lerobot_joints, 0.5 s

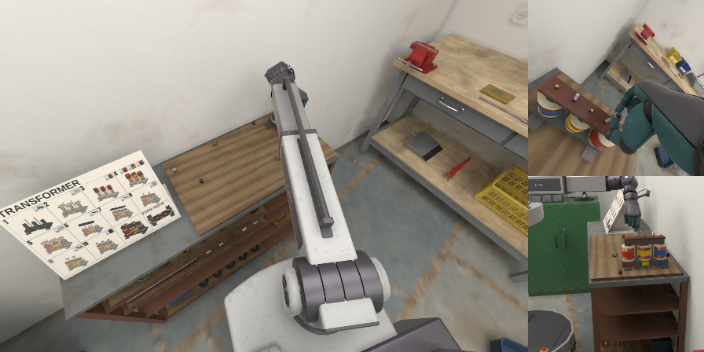R joints 12 92 192 -32 -77 67, 747 -230 186, -2 4 -100, 26 -97 -4, 0, tips 18 35 105, 19 59 104, 7 33 70, -8 28 65, -17 31 57. Torso joints 689. Base. Camera 22 148 837, 54 -18 -82, -32 -95 0
{"j1.pos": 11.6, "j2.pos": 91.9, "j3.pos": 192.1, "j4.pos": -31.5, "j5.pos": -77.3, "j6.pos": 66.5, "grip.pos": 0, "thumb_x.pos": 17.7, "thumb_y.pos": 34.7, "thumb_z.pos": 104.7, "index_x.pos": 18.8, "index_y.pos": 58.8, "index_z.pos": 104.0, "middle_x.pos": 6.7, "middle_y.pos": 32.7, "middle_z.pos": 70.0, "ring_x.pos": -7.7, "ring_y.pos": 28.1, "ring_z.pos": 64.5, "little_x.pos": -16.7, "little_y.pos": 30.9, "little_z.pos": 56.7, "t1.pos": 688.6, "forward.pos": 0.0, "left.pos": 0.0, "turn_left.pos": 0.0}

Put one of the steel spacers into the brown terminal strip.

{"j1.pos": 11.4, "j2.pos": 91.3, "j3.pos": 192.8, "j4.pos": -31.7, "j5.pos": -76.9, "j6.pos": 67.0, "grip.pos": 1, "thumb_x.pos": 17.9, "thumb_y.pos": 41.2, "thumb_z.pos": 100.2, "index_x.pos": 19.8, "index_y.pos": 51.8, "index_z.pos": 101.0, "middle_x.pos": 6.6, "middle_y.pos": 33.0, "middle_z.pos": 69.6, "ring_x.pos": -7.7, "ring_y.pos": 29.1, "ring_z.pos": 62.5, "little_x.pos": -16.2, "little_y.pos": 30.9, "little_z.pos": 57.4, "t1.pos": 688.6, "forward.pos": 0.2, "left.pos": 0.2, "turn_left.pos": 0.0}
